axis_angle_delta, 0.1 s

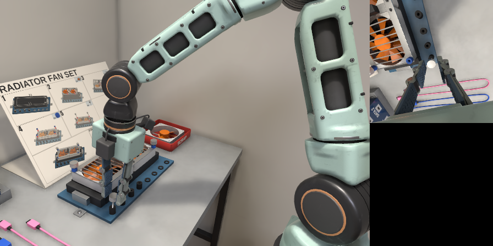R 458 112 78, 11 1 -99, -98 -17 -11, 30. Base. Camera 54 441 505, 51 -75 -42, -80 -59 9

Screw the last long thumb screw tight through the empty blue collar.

position: 0.0 0.0 0.0; gripper: 1.2
